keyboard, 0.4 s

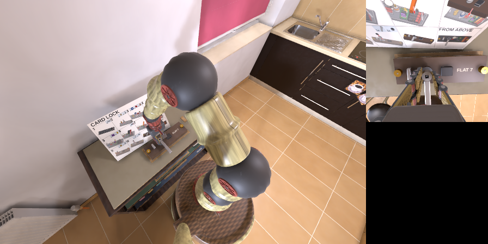R -147 805 382, 0 100 -1, 74 1 67, 26. Base. Camera 905, 0 84 54, 100 0 0

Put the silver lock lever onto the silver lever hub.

> d1 f11 s1 x9
